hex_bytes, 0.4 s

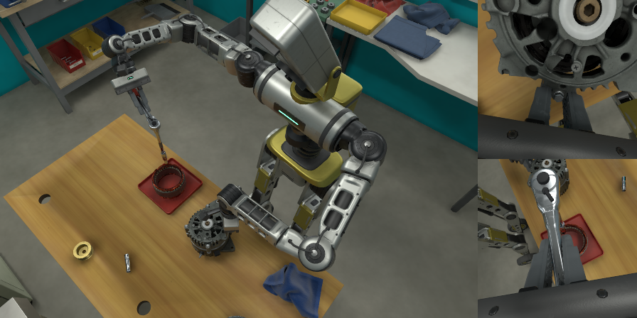R -308 798 761, 35 76 -54, -84 1 -54, 13. L -27 1071 475, 0 100 0, -6 0 100, 14. Base. Camera 1176, 0 82 58, 100 0 0

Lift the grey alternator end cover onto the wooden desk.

800800800800800800FFF80A8007547F984A800FF5800800800
